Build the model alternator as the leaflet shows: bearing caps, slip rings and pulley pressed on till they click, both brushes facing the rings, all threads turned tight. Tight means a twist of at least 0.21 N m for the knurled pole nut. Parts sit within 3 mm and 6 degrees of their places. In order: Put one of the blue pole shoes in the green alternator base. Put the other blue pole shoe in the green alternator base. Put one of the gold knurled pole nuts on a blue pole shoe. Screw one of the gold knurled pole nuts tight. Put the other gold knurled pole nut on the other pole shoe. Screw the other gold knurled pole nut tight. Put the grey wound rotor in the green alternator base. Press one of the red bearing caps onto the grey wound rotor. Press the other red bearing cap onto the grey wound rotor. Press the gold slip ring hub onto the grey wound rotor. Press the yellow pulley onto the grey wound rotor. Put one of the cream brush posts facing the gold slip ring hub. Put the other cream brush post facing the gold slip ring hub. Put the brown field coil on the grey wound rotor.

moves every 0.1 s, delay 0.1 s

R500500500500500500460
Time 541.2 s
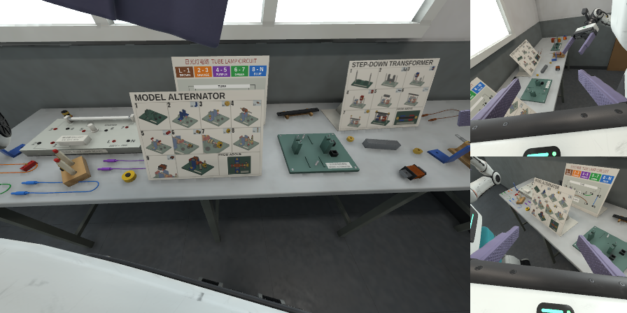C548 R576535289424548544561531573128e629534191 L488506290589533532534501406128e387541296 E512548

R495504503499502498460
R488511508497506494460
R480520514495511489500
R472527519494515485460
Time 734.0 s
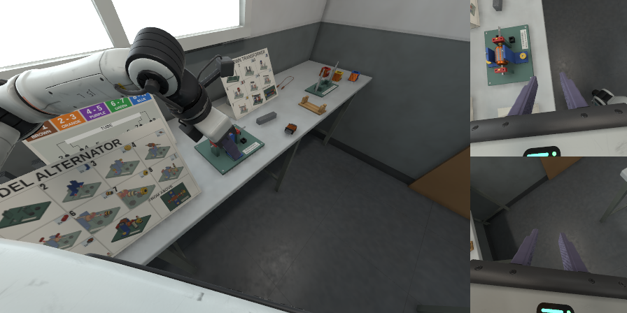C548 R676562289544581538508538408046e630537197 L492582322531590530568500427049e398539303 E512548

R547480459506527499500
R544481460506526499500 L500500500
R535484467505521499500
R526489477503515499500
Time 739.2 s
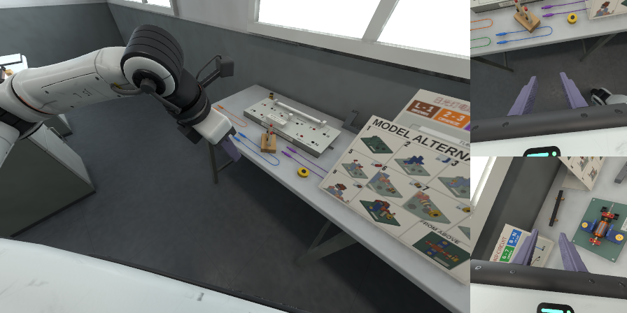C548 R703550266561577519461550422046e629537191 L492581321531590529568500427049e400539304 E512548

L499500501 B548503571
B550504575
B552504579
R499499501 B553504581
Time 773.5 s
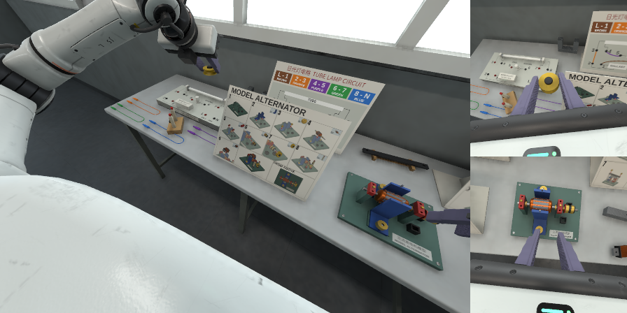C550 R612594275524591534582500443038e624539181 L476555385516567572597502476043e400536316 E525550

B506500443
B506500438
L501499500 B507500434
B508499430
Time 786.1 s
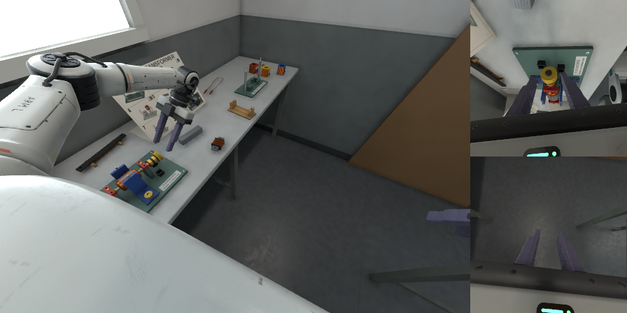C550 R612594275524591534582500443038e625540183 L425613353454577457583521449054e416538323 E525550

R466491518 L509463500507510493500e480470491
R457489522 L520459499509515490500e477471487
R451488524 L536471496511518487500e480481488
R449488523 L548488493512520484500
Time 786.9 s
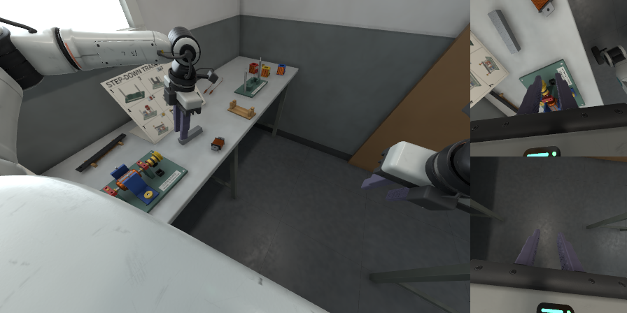C550 R579586291524591534582500442038e620538228 L448596350472596499561517423030e401525315 E525550

R461491517e476475536 L550498493515519481500
R472494512e481488525 L552496492512520480500
R486497506 L555498488505522480500
R496499502 L556498485499524482500
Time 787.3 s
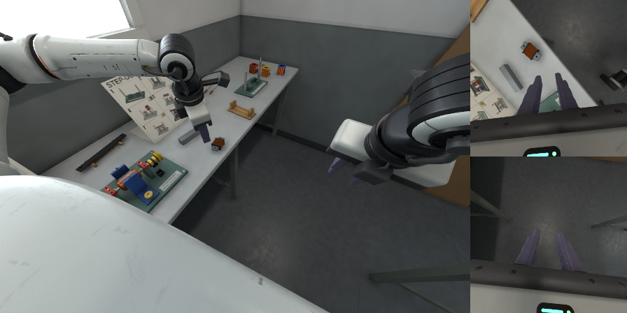C550 R560582299525591534582499442038e610528245 L470595347501597526542523412030e396527312 E525550

L553499483492524484500
L548499484488523486500
L539499487489519489500
L528499490491514492500
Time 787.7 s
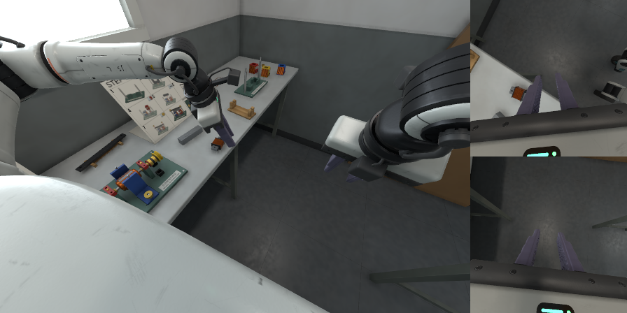C550 R558581300524591534582500442038e609528246 L495593339536593512511509401030e398529314 E525550

L515500495495507496500
L505500499
hold
hold
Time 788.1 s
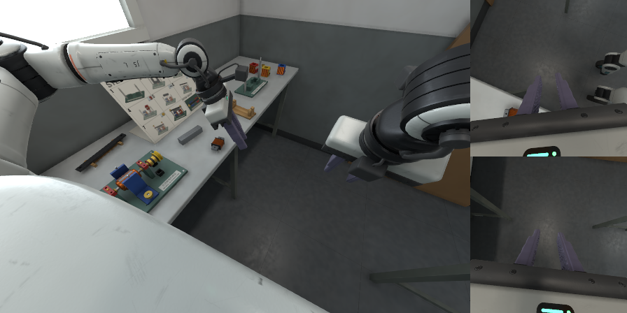C550 R558581300524591534582500443038e609528246 L503593337543590499498500400030e402531316 E525550

hold
B496500503
B489500509
B482500515
B475500520
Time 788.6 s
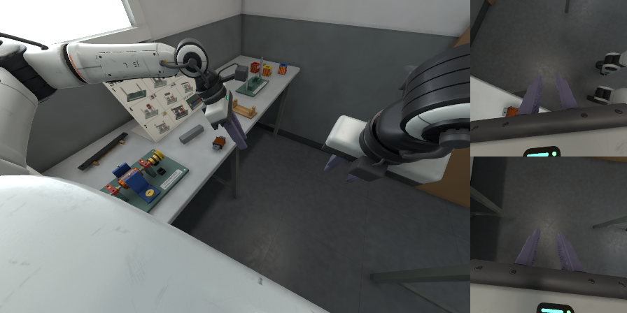C550 R558581300524591534582500443038e609528245 L502593337542591499498500400030e401531316 E525550

R499499500 L499500499 B467499525
B461499531
R499499499 L499499499 B455498536
B449498540
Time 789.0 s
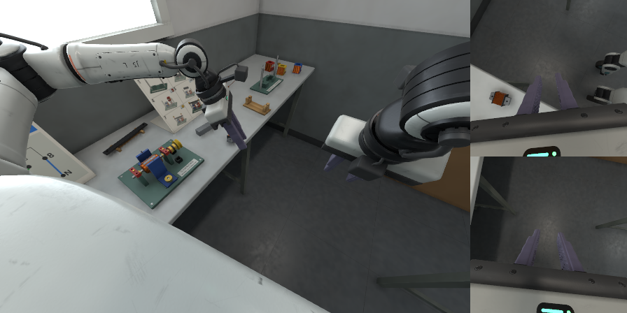C550 R558581300524591534582500443038e609528246 L502593337543590499498500400030e401531316 E525550

B444498544
B440498548
B437497551
B434496553
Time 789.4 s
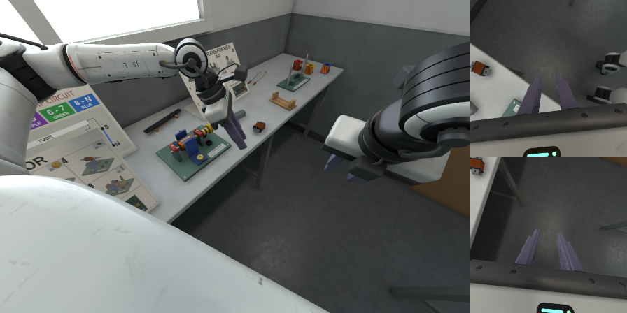C550 R558581300524591534582500443038e609528246 L502593337543590499498500400030e401531316 E525550

R500500500 B431496555
B429496556
L499500499 B429496557
B429496557
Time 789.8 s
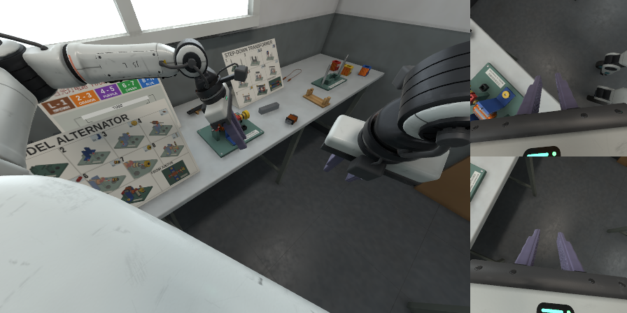C550 R557581300524591534582500443038e606528245 L502593337543590499498500400030e397531311 E525550

B430497556
B431497555
B433497553
B437497551
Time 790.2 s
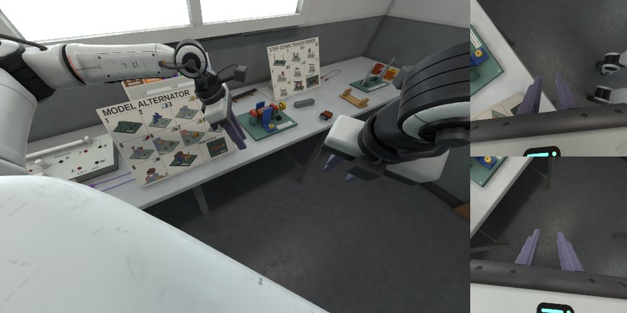C550 R557581300524591534582500443038e607528245 L502593337543590500498500400030e398531311 E525550

B441497547
L501500501 B445498544
B450498540
B456498535
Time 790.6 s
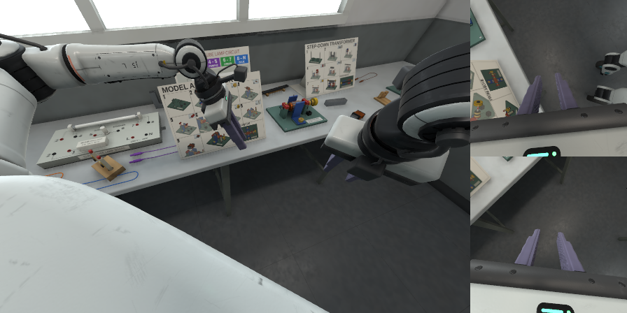C550 R558581300524591534582500442038e607528245 L502593337543590500498500400030e398531312 E525550

R501500500 B462499530
B469500525
B476500519
L501501501 B483500514
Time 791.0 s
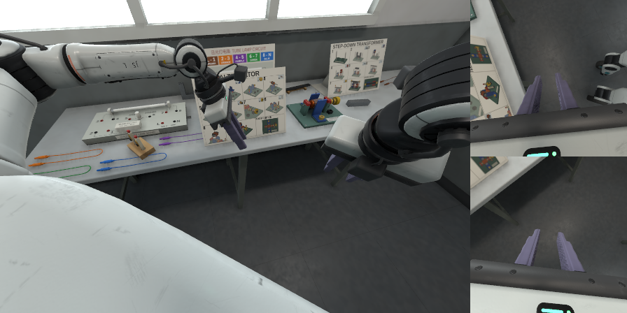C550 R558581300524591534582500443038e609528246 L502593337543590500498500400030e401531316 E525550

R502501500 L502501500 B490500508
B498500504
B505500508
B513500518
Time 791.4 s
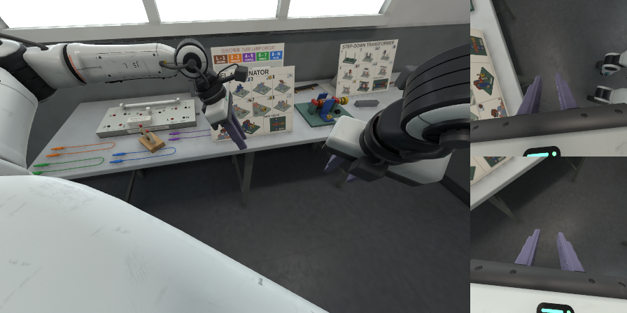C550 R558581300524591534582500443038e609528246 L503593337543590500498500400030e402531317 E525550

R499501502 B520500530
L499500502 B526501541
B531502550
B537502558
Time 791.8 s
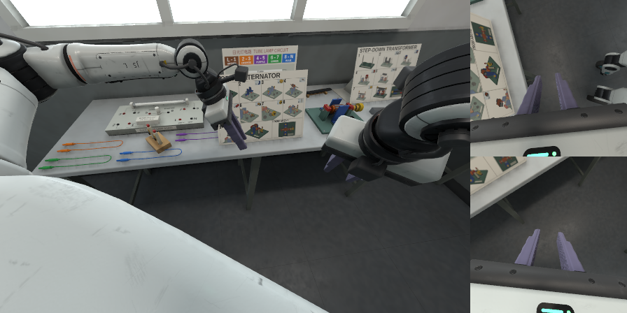C550 R558581300524591534582500443038e609528246 L502593337543591500498500400030e401531317 E525550

L499501500 B542502565
R500500501 B545503571
B548504575
L499500500 B550504577
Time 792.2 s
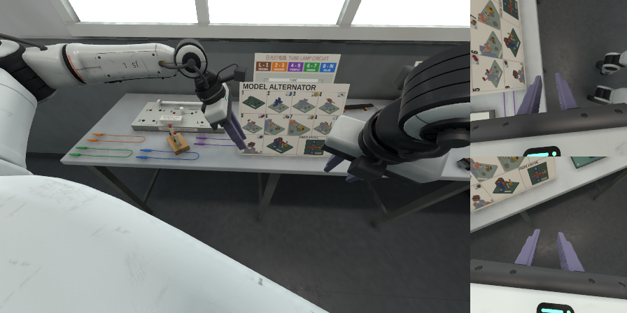C550 R557581300524591534582500443038e608528246 L502593337543590500498500400030e401531316 E525550

B551503578
B550503578
B548504576
B546504572
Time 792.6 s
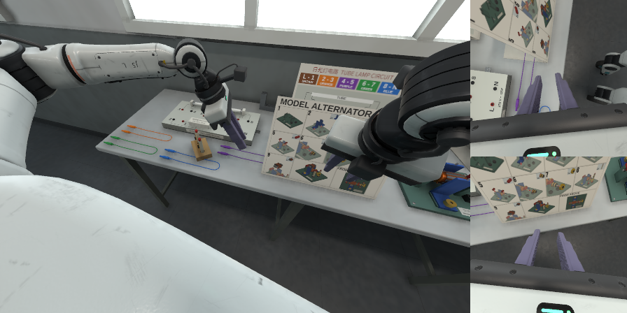C550 R557581300524591534582500443038e608528246 L502593337543590500498500400030e401531316 E525550

B543503567
B538502560
B533501552
B527501543
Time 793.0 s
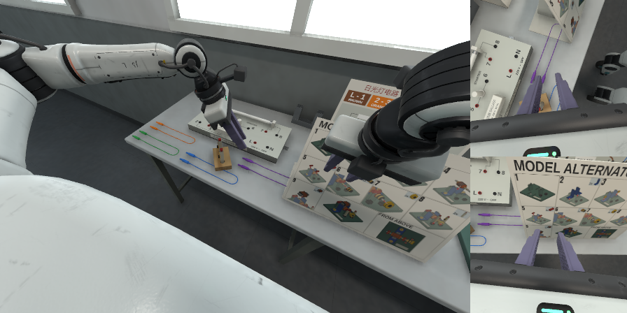C550 R557581300524591534582500443038e609528246 L502593337543590499498500400030e401531316 E525550

B521501533
L501500499 B514500522
B507500511
R501500498 L501499499
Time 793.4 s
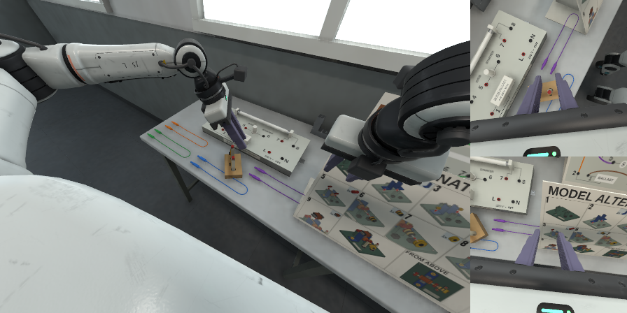C550 R558581300524591534582500443038e609528246 L502593337543590499498500400030e401531316 E525550

hold
hold
hold
L499501500e500496500
